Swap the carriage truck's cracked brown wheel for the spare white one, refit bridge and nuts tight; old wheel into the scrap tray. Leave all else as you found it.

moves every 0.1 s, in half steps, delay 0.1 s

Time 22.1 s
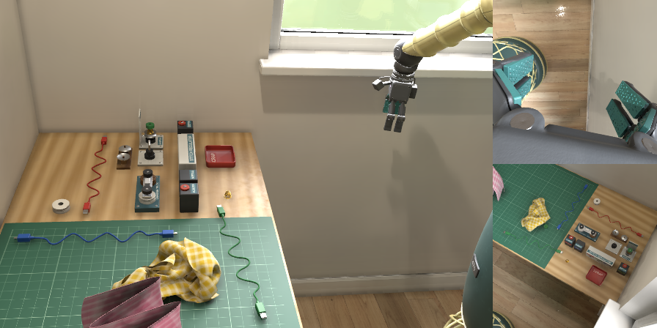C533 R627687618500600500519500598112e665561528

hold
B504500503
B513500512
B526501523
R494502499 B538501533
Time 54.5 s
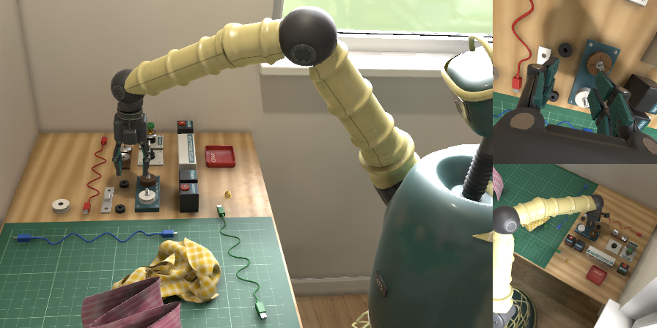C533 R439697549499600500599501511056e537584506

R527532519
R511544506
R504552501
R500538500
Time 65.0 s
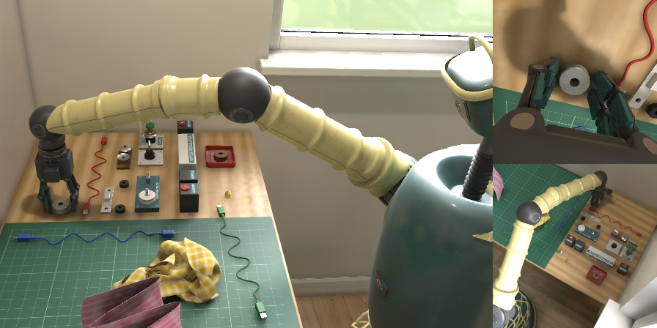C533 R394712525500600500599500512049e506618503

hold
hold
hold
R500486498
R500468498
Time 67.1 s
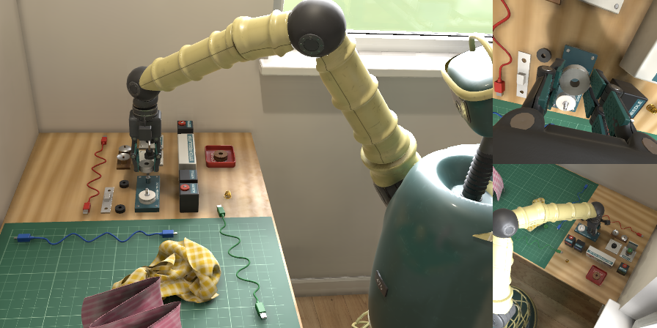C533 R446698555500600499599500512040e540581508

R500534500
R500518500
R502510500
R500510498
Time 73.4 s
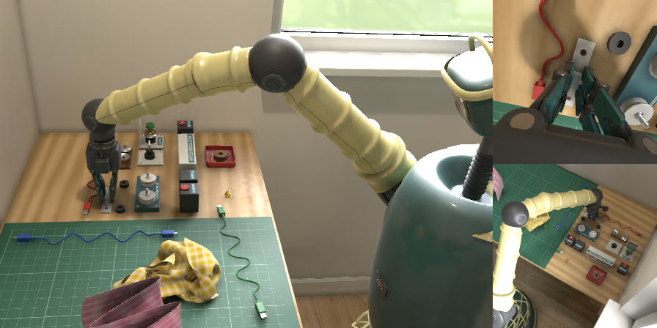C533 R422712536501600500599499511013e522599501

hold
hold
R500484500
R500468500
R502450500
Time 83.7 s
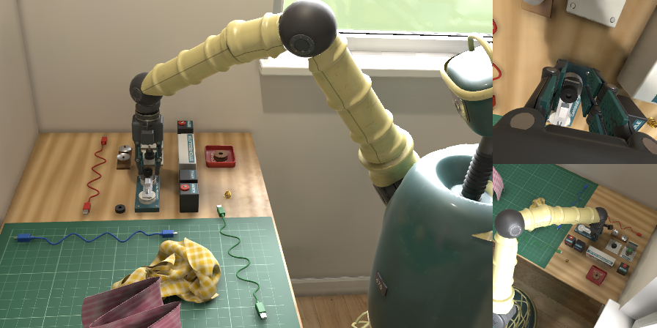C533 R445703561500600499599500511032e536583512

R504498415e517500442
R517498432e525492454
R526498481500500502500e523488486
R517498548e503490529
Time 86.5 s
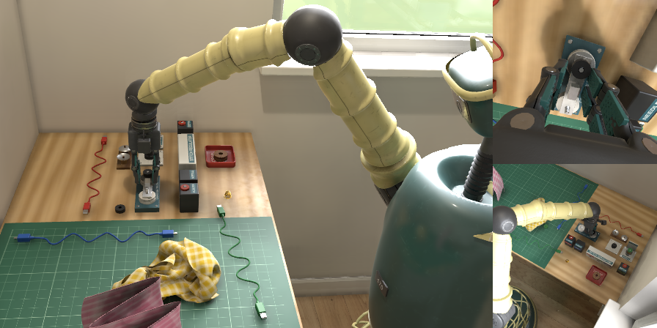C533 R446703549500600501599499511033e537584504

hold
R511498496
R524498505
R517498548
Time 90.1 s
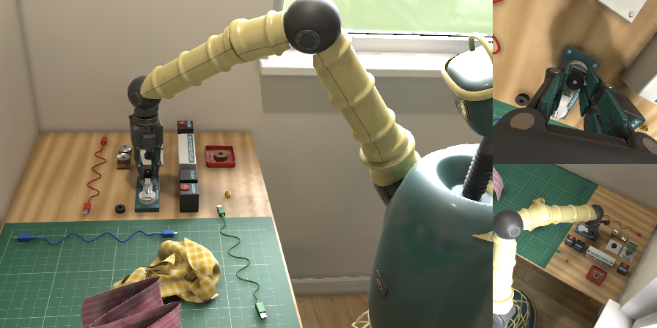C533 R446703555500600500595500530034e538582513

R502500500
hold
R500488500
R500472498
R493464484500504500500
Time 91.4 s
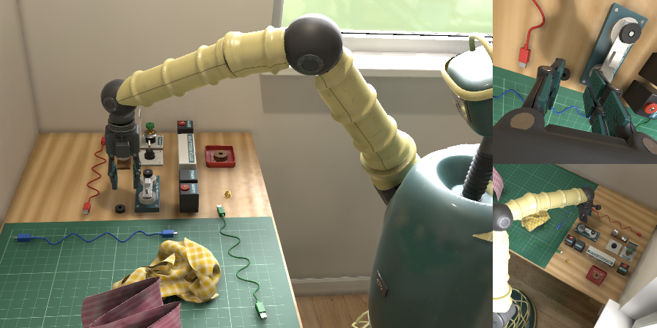C533 R435697530500600501599500516040e537587496

R492536486500504502500
R498522498
R500508500498502500500
hold
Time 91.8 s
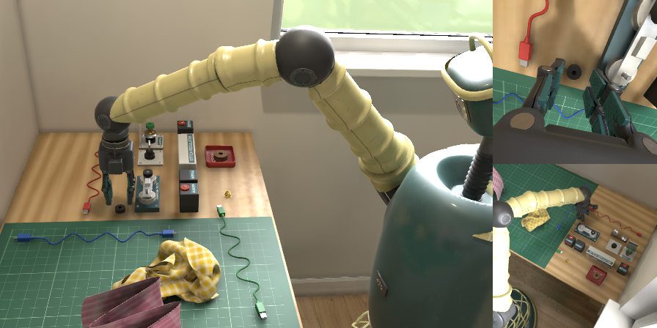C533 R433704526500600501599500512040e533591493

hold
R500514498500500500497
R500530500500500500496
R500538500
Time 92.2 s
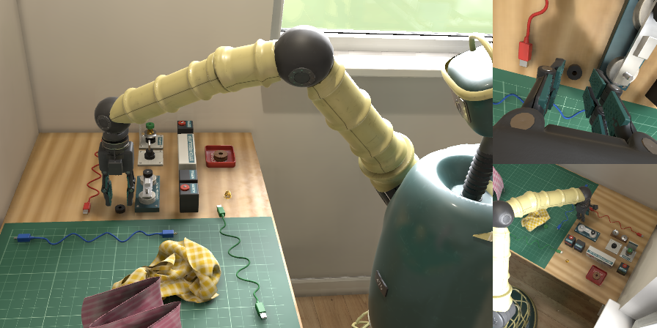C533 R433705525500600500599500511038e533591493

R502534500
R502522500
R500510500
hold
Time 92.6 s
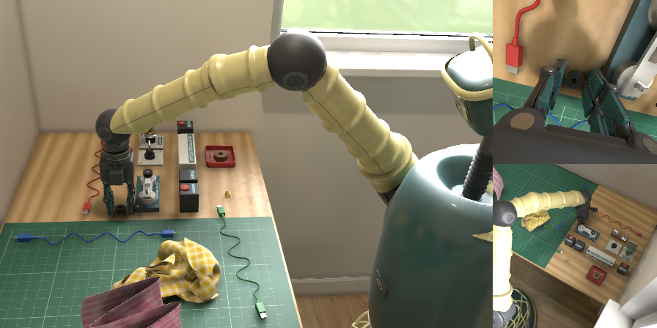C533 R433713526500600500599500511036e530594493

R500500500500500502476
hold
hold
hold
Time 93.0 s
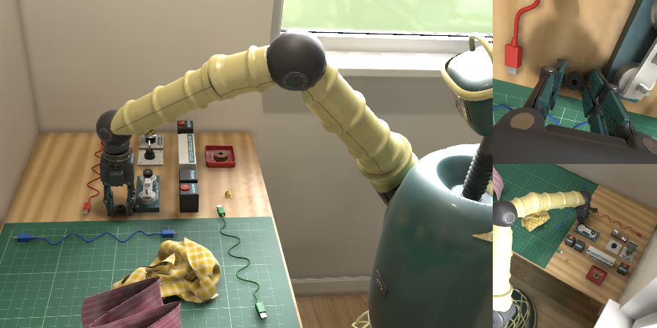C533 R433713526500600500599500511036e530594494

hold
hold
hold
hold
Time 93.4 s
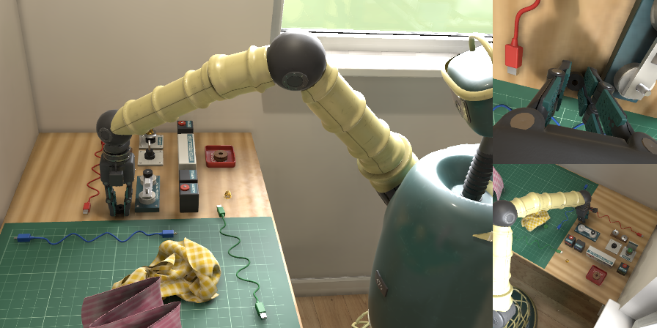C533 R433713526500600500599500511022e530594494

hold
hold
R502486498
R502468498500498500500
R500446500500492500500
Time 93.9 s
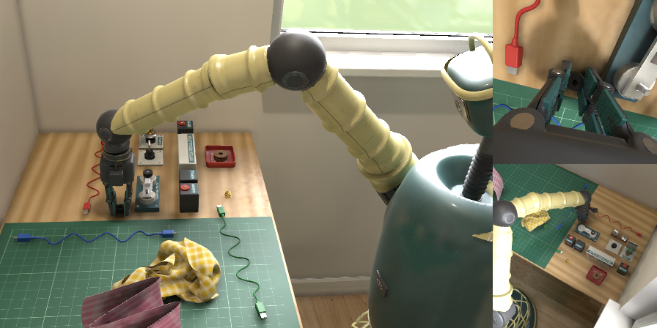C533 R433712526500600500599500511022e530593494

R504432503500484498500e526478501
R522428512500482498500e540466506
R545436523500482500500
R563462534500482500500
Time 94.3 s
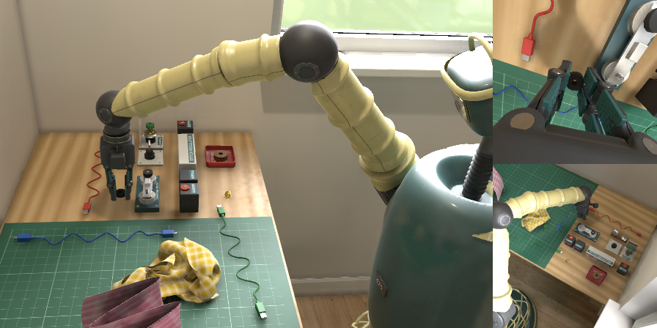C533 R434699527500600500598500521022e537588494

R568494538500482500500
R550516528500486498500
R530524516500490498500
R513524507
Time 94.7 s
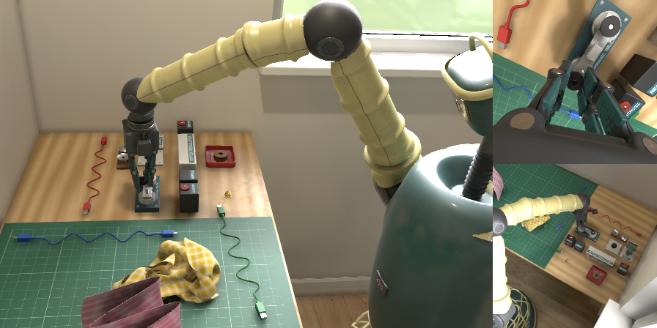C533 R447695534499600500594501533022e546579500

R504518503
R500514500
R500514500
hold
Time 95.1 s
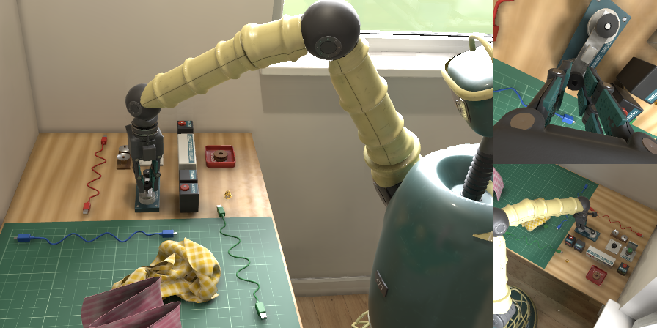C533 R449700535500600500594500535022e545580501

hold
hold
R500504498
R500510498500502500500
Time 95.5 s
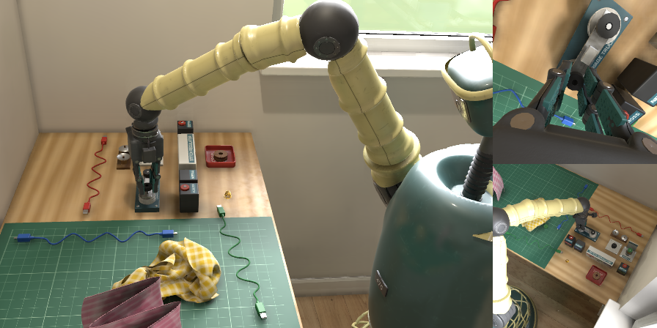C533 R449701535500600500594500535022e545580501

R500508500500514500500
R500502500500526500500
R502500498500530500500
R502500498500530500510
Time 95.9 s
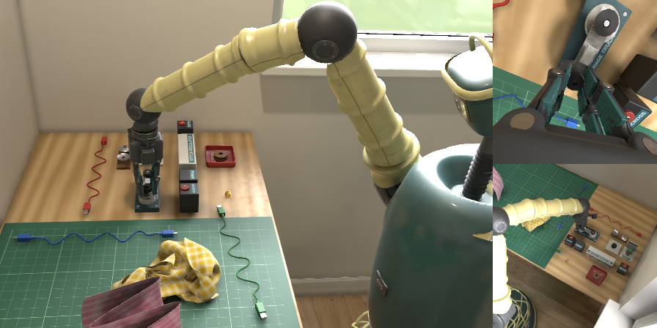C533 R449702535500600500597500525022e544581499

R502500498500520498500
hold
hold
hold
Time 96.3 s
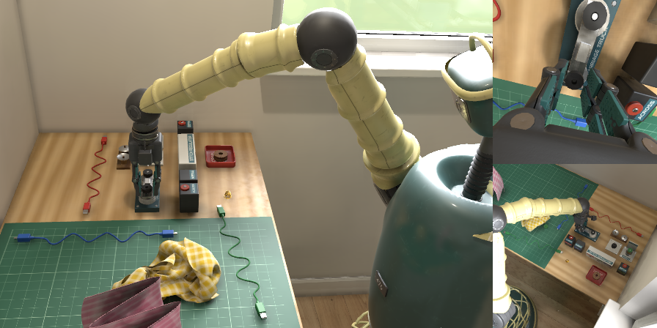C533 R449702535500600500599500511032e543583495

R508502502
R515504505
R510502524
R500502541500500500500
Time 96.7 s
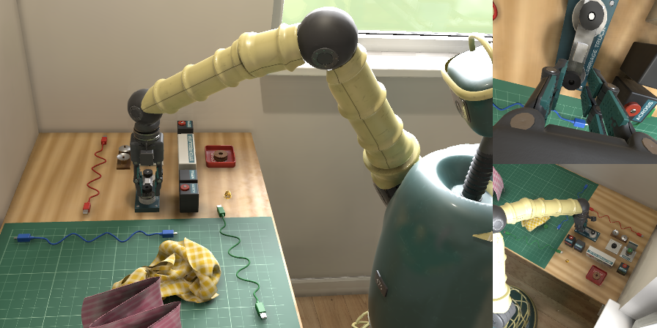C533 R450703535500600500599500512033e544582495

R487502536
R480500508
R485498452
R502498415
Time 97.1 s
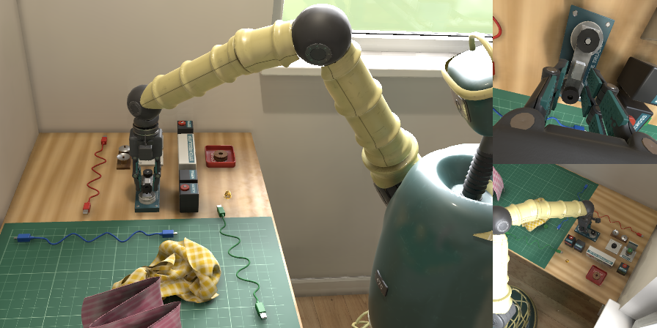C533 R447703540500600499599500511032e541583500

R517498434
R526496483
R518498546
R498500583e481498547
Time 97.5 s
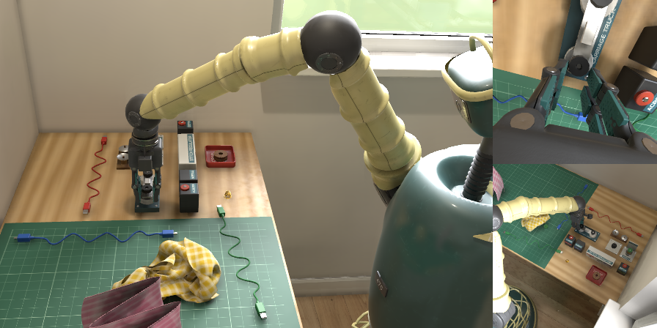C533 R450703529500600500599500512033e545582492

R485500566
R476500518
R484498454
R504498417
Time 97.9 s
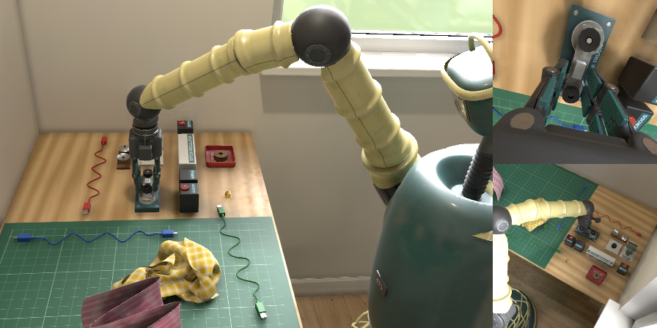C533 R447703540500600499599500512032e541583499

R517496432
R524496480
R518500546
R498500585
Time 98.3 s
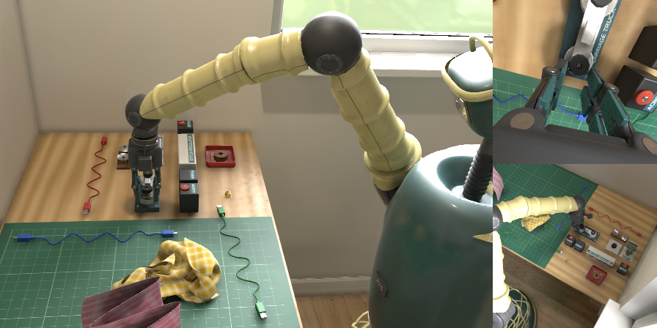C533 R450703529500600501599500512033e545583491

R487500569
R478500518
R485498452
R502498415
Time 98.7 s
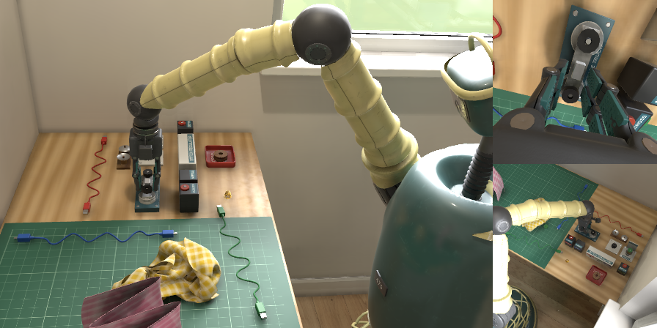C533 R447703540500600499599500512032e541583500

R517498434
R526498483
R516500546
R498500583e479498547
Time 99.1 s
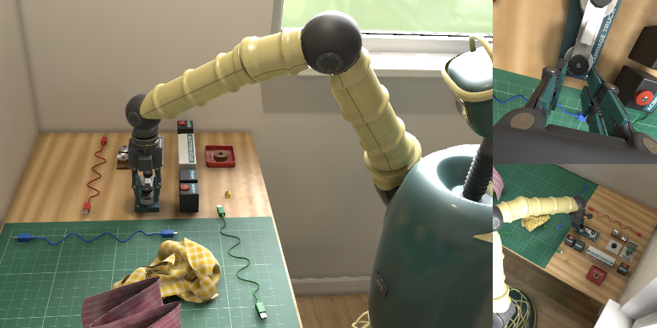C533 R450703529500600501599500512033e545582492

R485500566
R476500518
R486498455
R504498417
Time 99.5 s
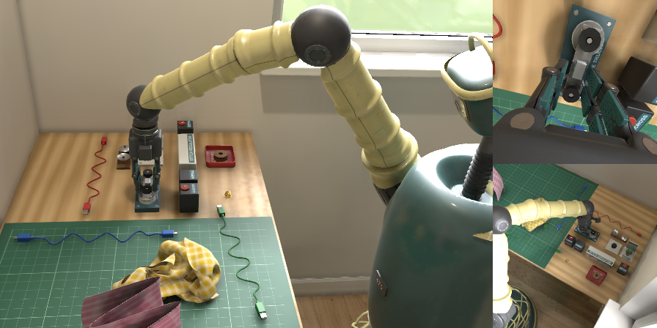C533 R447703540500600499599500512032e541583499

R517498434
R524498482
R516500546
R498500583
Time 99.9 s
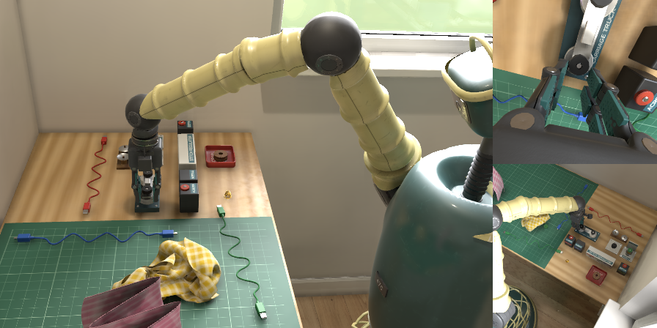C533 R450703529500600501599500512032e545583491

R487500567
R478498518
R485498452
R500500416
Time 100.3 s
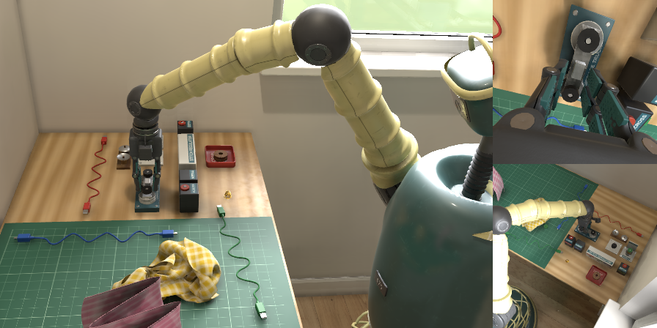C533 R447703540500600499599500512032e541583499

R501498433
R495498471
hold
R493498497
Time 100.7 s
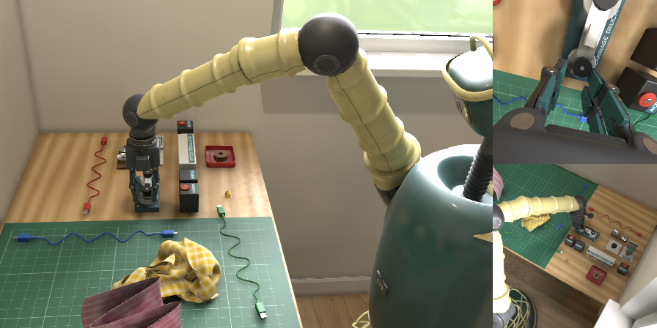C533 R448703529501600501599499511033e543584492

R494498497
R508498500
R522498510
R517498548
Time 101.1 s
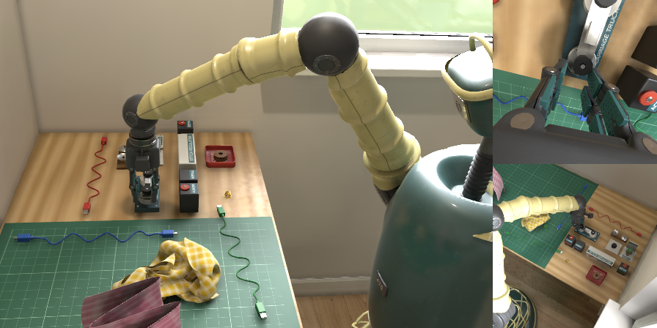C533 R449703529501600500599499511032e544583492

R499498581
R484498570
R477500526
R487500461e495516460
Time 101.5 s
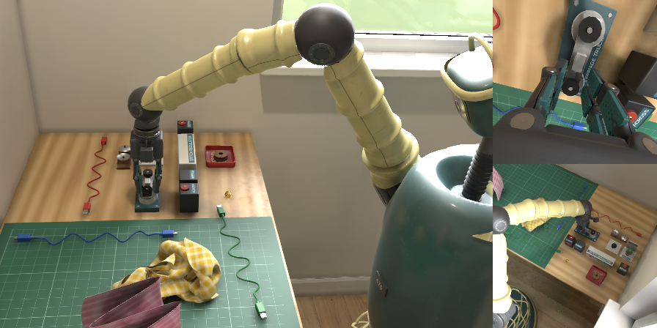C533 R448703540499600499599501512032e542582500

R502500415e517510434
R516498426
R526498472
R519500520
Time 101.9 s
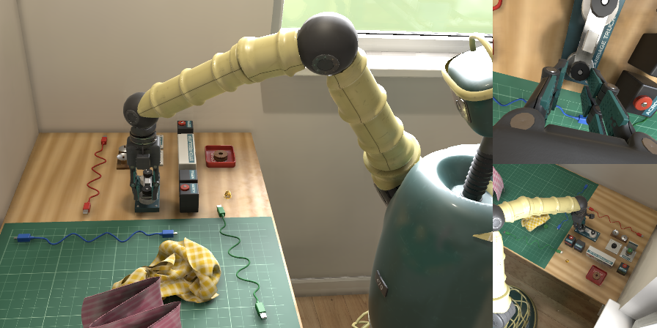C533 R449703529500600501599499512032e544584491

R504500544498500500500
R496500540500492498500
R492502521500484500500
R493500507500476500500
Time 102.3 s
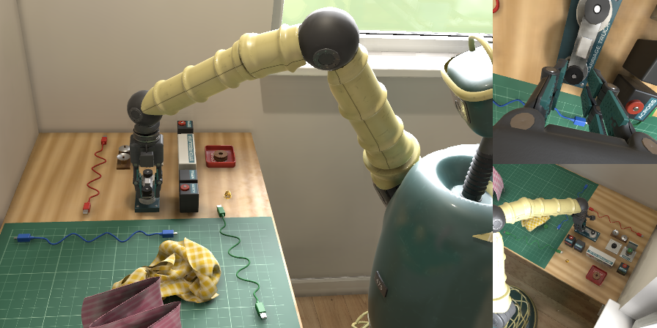C533 R450703534500600500599500515032e544582495

R496498497500472500500
R500500498500482500500
hold
hold
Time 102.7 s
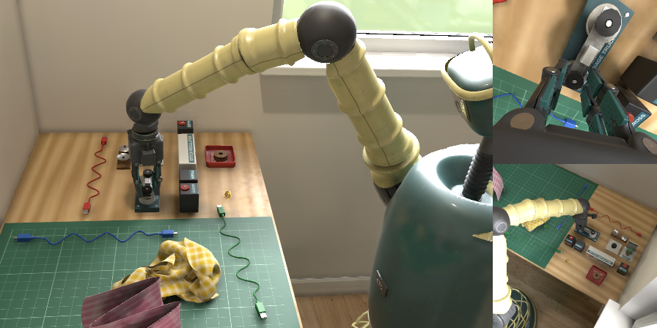C533 R449703535500600500595500531032e544581500

hold
R500498500500500500478
hold
hold
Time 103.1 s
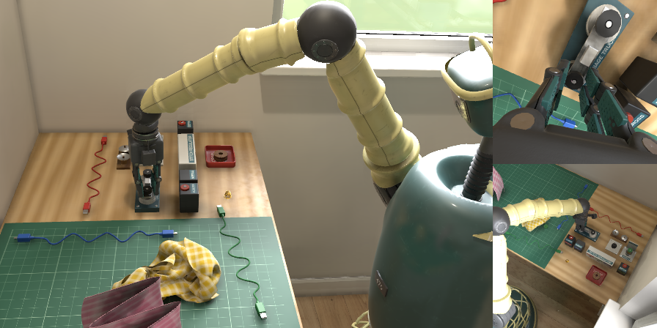C533 R449703535500600500595500532024e544581500

hold
R500500498500502500500
R500500498500512500500
R502500498500522500500
R502500498500522500500
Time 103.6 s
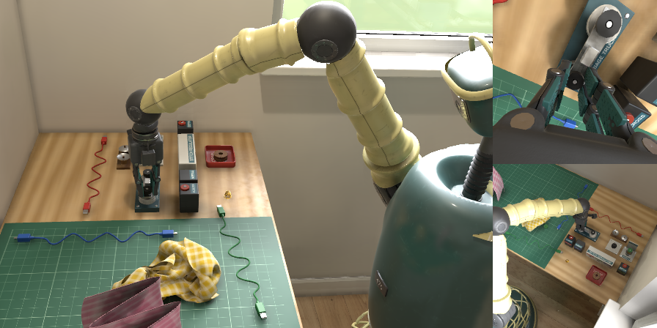C533 R449703535500600500596500530023e543581500

R500500498500492500500
hold
hold
hold
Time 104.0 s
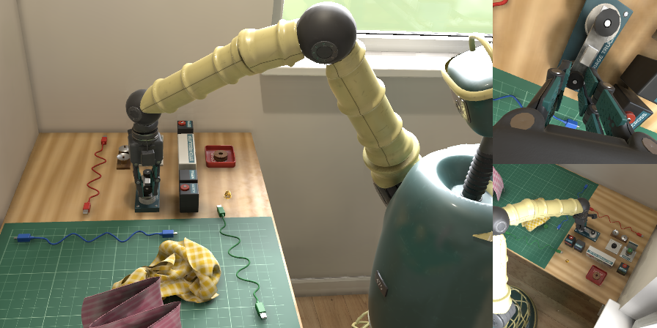C533 R449703535500600500596500529023e543581499

hold
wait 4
R500500500500500500513
hold
hold
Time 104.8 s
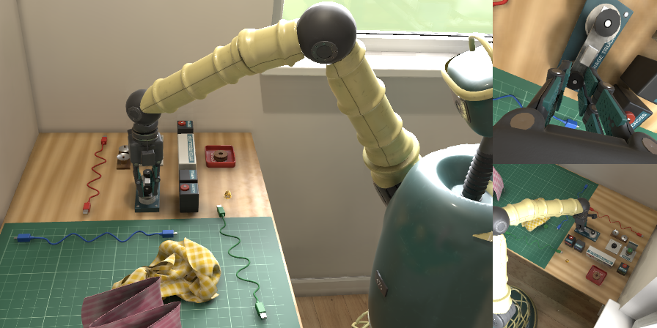C533 R449703535500600500596500529023e543581499

hold
R500494498
R500478498
R500458500500500500515
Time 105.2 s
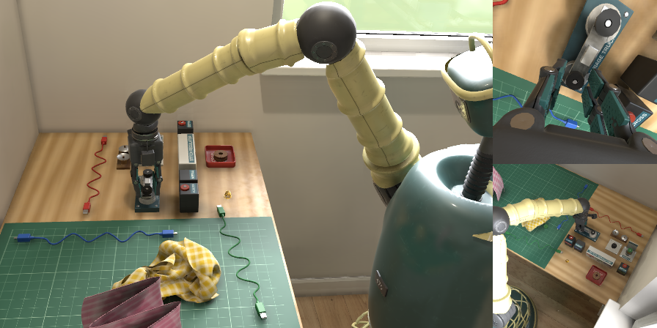C533 R449703535500600500596500529036e544581499

R502440500
R508426502500500500528
R524416503
R538412505500500500506
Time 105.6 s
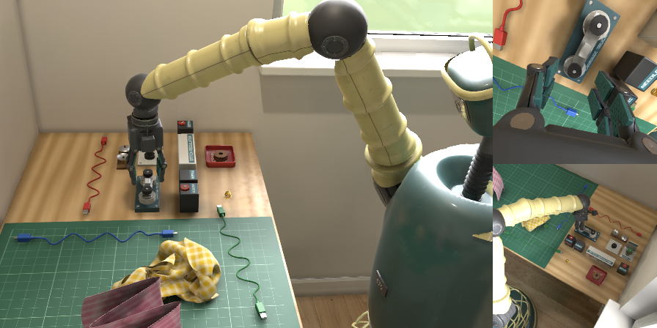C533 R449691535500600500596500529064e549578499

R539420508
R529436506
R520458504
R512476502
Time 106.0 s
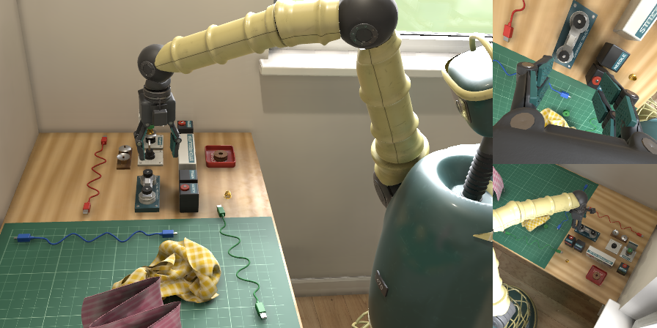C533 R457674536499600500596501529070e562571498

R506490501
hold
hold
hold
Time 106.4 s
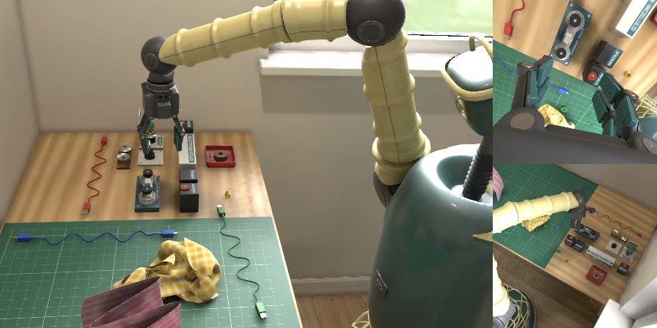C533 R459670537500600500596500529070e564570498

hold
hold
hold
hold
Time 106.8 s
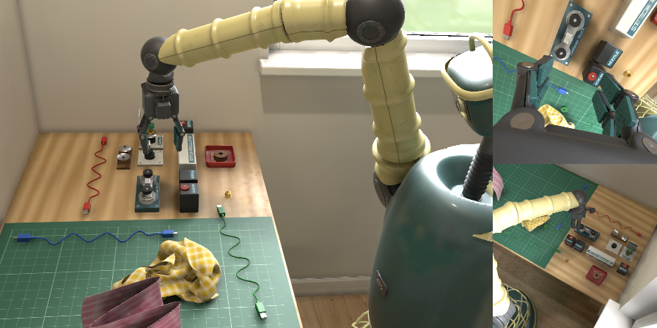C533 R459671537500600500596500529070e564570498

hold
hold
hold
hold
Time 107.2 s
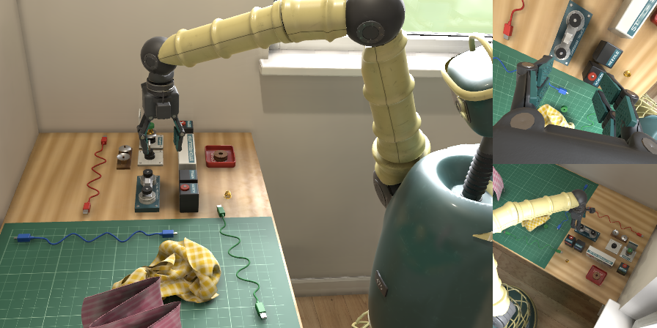C533 R459671537500600500596500529070e564570498

done
